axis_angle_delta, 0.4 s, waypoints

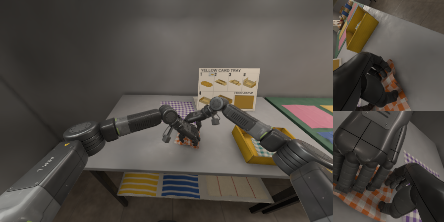R 568 -125 859, 0 1 -100, 21 98 1, 38, tips 15 20 124, 21 72 125, 4 73 126, -12 74 121, -27 75 109. L 485 -97 858, 20 -5 -98, 22 98 0, 42, tips 15 -21 124, 20 -80 126, 4 -75 125, -12 -72 122, -27 -74 109. Base. Head 2 34. Camera 119 2 1355, 78 3 -62, 4 -100 0

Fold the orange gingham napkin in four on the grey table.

right position: 0.0 0.0 -0.2; gripper: 3.8; thumb: 0.0 0.0 0.0; middle: 0.0 0.1 0.0; ring: 0.0 0.0 0.0; little: 0.0 0.0 0.0
left position: 0.1 0.1 0.6; rotation: 0.96 -0.26 0.01 0.3; gripper: 4.6; thumb: 0.0 0.5 0.0; index: 0.1 0.3 -0.1; middle: 0.0 -0.2 0.0; ring: 0.0 -0.5 0.0; little: 0.0 -0.5 0.0
base: 0.0 0.0 0.0
head: -0.2 0.0
